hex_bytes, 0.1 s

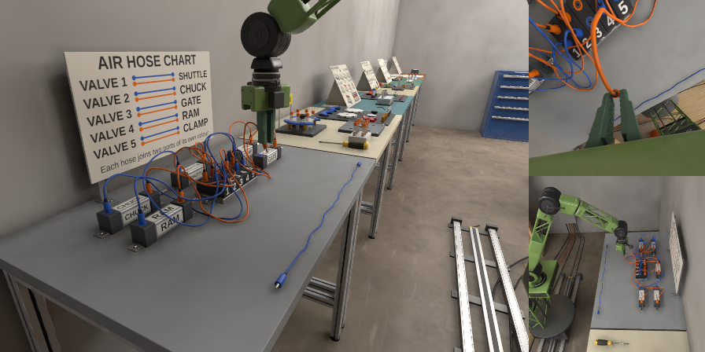R 6 216 743, 1 100 -1, 76 0 65, 11. Base. Camera 371, 0 37 93, 100 -1 0

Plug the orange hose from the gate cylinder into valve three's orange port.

8A680E85D80E8CE778FEF800800800
